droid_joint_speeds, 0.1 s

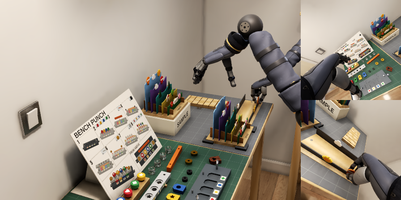R joints 37 67 -86 122 4 -55 85, 396 -259 39, 0 0 -100, 100 1 0, 0, tips 15 37 124, 16 57 125, 6 44 72, -10 40 64, -21 39 57. L joints 3 73 39 118 79 -100 17, 404 459 432, 0 0 -100, -100 0 0, 96, tips 15 12 123, 21 -106 124, 4 -106 125, -13 -107 122, -28 -104 102. Torso joints 812. Base. Camera 50 1599 929, 42 -80 -43, -89 -45 -4

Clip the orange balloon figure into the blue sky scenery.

[0.26, -0.24, 0.10, 0.27, 0.37, -0.54, -0.19, 1.00, 0.000, 0.000, 0.000, 0.000, 0.000, 0.000, 0.000, 0.000, -0.011, 0.000, -0.001, -0.013, 0.000, 0.011, -0.013, 0.00, 0.02, -0.02, -0.02, 0.00, 0.02, 0.00, 0.00, 0.000, 0.000, 0.000, 0.000, 0.000, 0.000, 0.000, 0.000, 0.000, 0.000, 0.000, 0.000, 0.000, 0.000, 0.000, -0.002, 0.000, 0.000, 0.00]
